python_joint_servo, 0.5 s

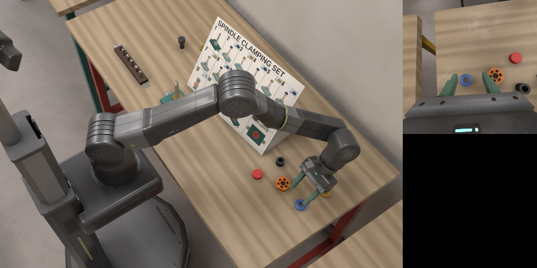R joints 33 68 44 -14 94 -27, 500 -428 918, -51 4 -86, 6 100 1, 58. Torso joints 499. Base. Camera -123 -792 2249, 31 46 -83, 83 -56 0
arm.servo_j([0.577, 1.195, 0.776, -0.249, 1.648, -0.473])
arm.gripper.move(0.058)
torso.move(0.499)
base.move(0.000, 0.000, 0.000)

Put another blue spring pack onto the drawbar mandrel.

arm.servo_j([0.592, 1.235, 0.721, -0.266, 1.662, -0.490])
